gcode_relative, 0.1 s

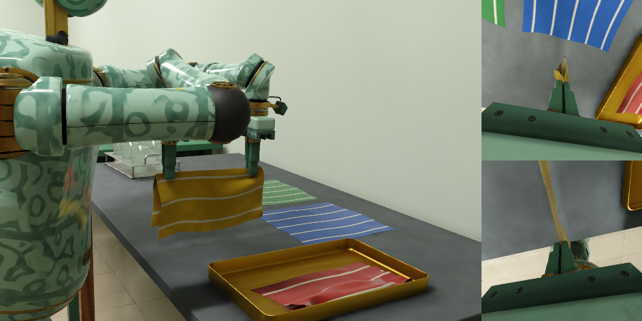R 303 123 158, 0 -1 -100, 41 -91 0, 2. L 483 201 153, -1 1 -100, 42 -91 -1, 2. Base. Camera 379 -936 400, 7 98 -20, 100 -6 3

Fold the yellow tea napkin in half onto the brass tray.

T1 G91 G1 X0.0 Y0.3 Z0.4 A0.0 B0.0 C0.0 S3.4
T2 G91 G1 X0.0 Y0.0 Z0.0 A0.0 B0.0 C0.0 S3.5
